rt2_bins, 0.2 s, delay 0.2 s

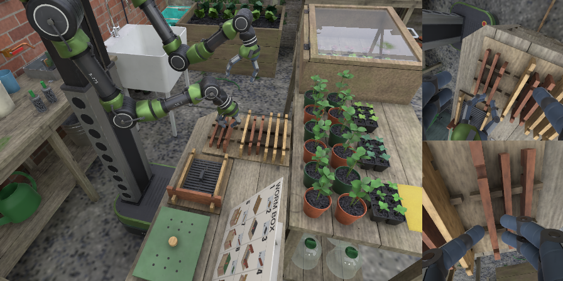R 521 10 105, -4 26 -96, -100 6 6, 19, tips 0 -19 145, 12 18 147, -12 18 147. L 538 186 251, -28 -20 -94, 92 21 -32, 100, tips 0 59 146, 12 -58 147, -12 -58 147. Base. Camera 697 -822 864, -21 67 -71, 97 26 -4

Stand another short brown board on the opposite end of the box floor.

0 128 128 128 129 127 128 215 128 128 128 128 128 128 128 128 128 128 128 128 128 128 128 52 128 128 128 128 128 128 128 128 128 128 128 128
